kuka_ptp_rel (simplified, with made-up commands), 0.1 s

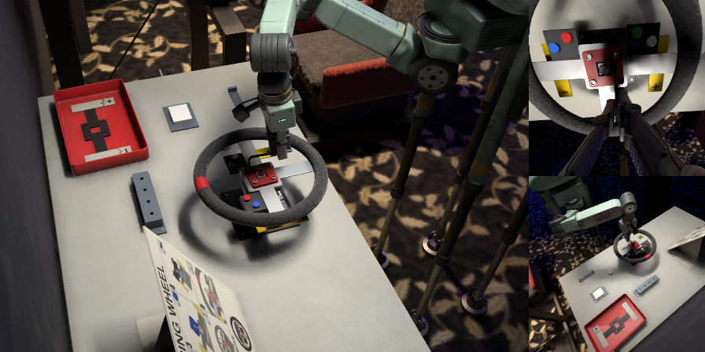R joints 35 112 -78 95 -59 102 69, 669 141 1006, -14 1 -99, -8 -100 0, 4. Torso joints 617. Base. Camera 1033 966 1844, -26 -65 -71, -94 34 4

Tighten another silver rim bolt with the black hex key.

PTP_REL {A1 -0.23, A2 -0.06, A3 -0.03, A4 -0.22, A5 -0.06, A6 0.29, A7 -0.97}
GRIP(0.0)
